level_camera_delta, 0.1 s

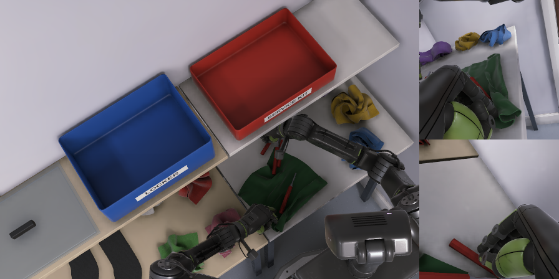R 19 1891 747, 0 100 0, -86 0 51, 0, tips 15 43 124, 22 52 126, 4 50 125, -12 51 122, -28 53 110. L 28 1920 468, 48 87 8, -56 38 -74, 0, tips 21 -44 80, 17 -48 124, 7 -44 75, -10 -40 66, -22 -38 60. Base. Camera 1932, -9 92 37, 100 10 0

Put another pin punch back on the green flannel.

R500500500t500503499i499497499m500499500r500500500l501500500 L500500500t501500500i500503499m499501501r500500500l500500500 B500500500
